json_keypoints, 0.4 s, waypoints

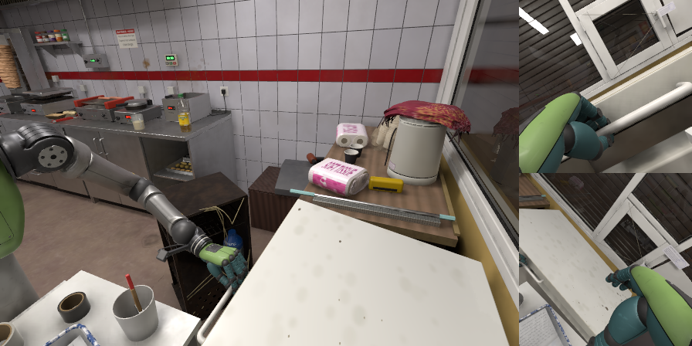R 463 0 1470, 0 0 -100, 88 47 0, 96, tips 15 -12 123, 21 106 124, 4 106 125, -13 107 122, -28 104 102. L 530 387 887, 63 -9 -77, -78 -15 -61, 0, tips 15 -42 123, 21 -52 125, 3 -45 122, -12 -48 120, -24 -56 108. Camera 891 57 1459, -56 70 -44, 80 60 -4
{"right": {"points": [463.3, 0.0, 1589.8, 411.9, -27.1, 1469.8, 514.3, 27.3, 1469.8], "thumb": [14.9, -12.0, 123.1], "index": [21.1, 105.6, 124.2], "middle": [3.9, 106.3, 125.3], "ring": [-12.6, 106.7, 121.6], "little": [-28.2, 104.3, 102.2]}, "left": {"points": [454.4, 397.1, 980.0, 522.1, 385.4, 881.1, 537.6, 388.3, 893.4], "thumb": [14.5, -42.2, 123.0], "index": [20.8, -52.0, 125.3], "middle": [3.3, -45.0, 122.3], "ring": [-12.0, -47.8, 119.7], "little": [-24.4, -56.1, 108.5]}}

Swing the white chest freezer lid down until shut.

{"right": {"points": [461.9, -0.3, 1590.2, 410.6, -27.4, 1470.2, 513.0, 27.0, 1470.2]}, "left": {"points": [443.9, 394.4, 927.8, 511.3, 382.0, 828.8, 526.8, 385.2, 841.0], "thumb": [20.0, -73.0, 106.1], "index": [18.8, -29.7, 114.3], "middle": [5.2, -41.5, 119.3], "ring": [-12.1, -46.2, 119.9], "little": [-29.7, -52.3, 108.1]}}
